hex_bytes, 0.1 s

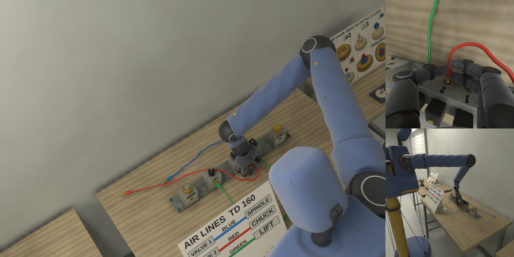R 130 1627 1051, 25 94 23, -75 34 -57, 4, tips 0 -16 159, 15 8 162, -15 12 161. Base. Camera 1675, -7 78 62, 100 9 0

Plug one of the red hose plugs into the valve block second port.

7E57FC803800800800FFF8008127F18007EE7F28007EA7EF800800800
